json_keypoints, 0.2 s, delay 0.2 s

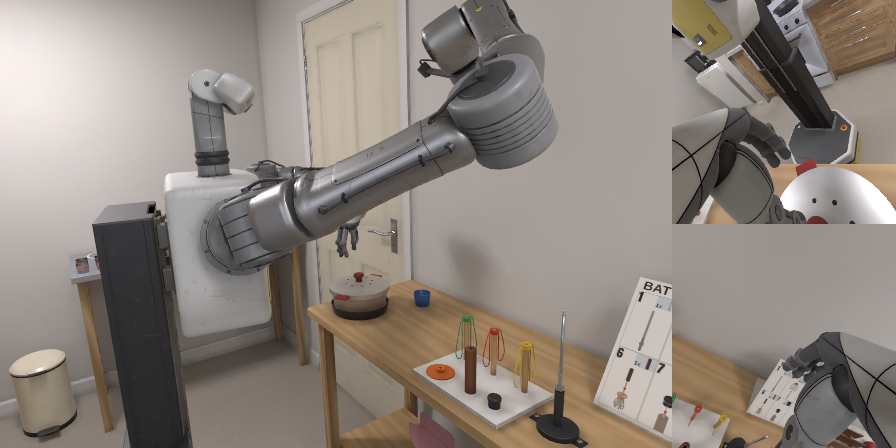R 568 -178 571, 0 0 -100, 100 0 0, 104, tips 9 -10 133, 25 112 135, 7 113 135, -11 113 131. L 500 452 224, 0 1 -100, 72 70 1, 59, tips 13 -14 134, 26 -89 136, 7 -89 135, -11 -44 69. Base. Camera -21 -924 643, 32 92 -22, 94 -34 -5
{"right": {"points": [568.8, -177.6, 691.0, 506.6, -177.8, 571.2, 630.3, -177.7, 570.8], "thumb": [8.8, -10.0, 133.1], "index": [24.9, 112.3, 134.9], "middle": [6.5, 112.7, 135.3], "ring": [-11.4, 113.1, 131.3]}, "left": {"points": [499.9, 451.3, 343.6, 528.7, 479.9, 223.9, 471.9, 424.5, 223.3], "thumb": [12.5, -13.5, 133.8], "index": [25.6, -89.4, 135.6], "middle": [6.8, -88.7, 135.4], "ring": [-11.0, -44.2, 69.4]}, "base": [0.0, 0.0, 0.000]}

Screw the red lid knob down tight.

{"right": {"points": [569.3, -177.5, 690.7, 507.1, -177.6, 570.9, 630.8, -177.6, 570.6]}, "left": {"points": [477.2, 446.6, 381.4, 505.3, 474.7, 261.4, 448.3, 418.9, 261.4], "thumb": [12.2, -12.6, 133.7], "index": [25.6, -88.9, 135.6], "middle": [6.9, -89.0, 135.7], "ring": [-11.0, -44.0, 70.5]}}
